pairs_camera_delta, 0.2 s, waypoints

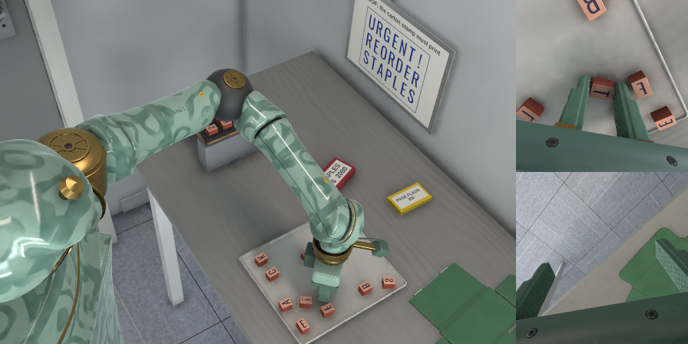R 102 426 697, -1 66 75, 2 -75 66, 110. L 128 219 1196, -1 67 74, -25 72 -65, 27. Base. Camera 1066, 0 -66 -75

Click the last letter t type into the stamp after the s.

R: position x=+0 y=+0 z=+0 | L: position x=+1 y=+0 z=+1 rotation rx=+0.0 ry=+0.1 rz=-0.1 | base forward=+0 left=+0 turn_left=+0.0
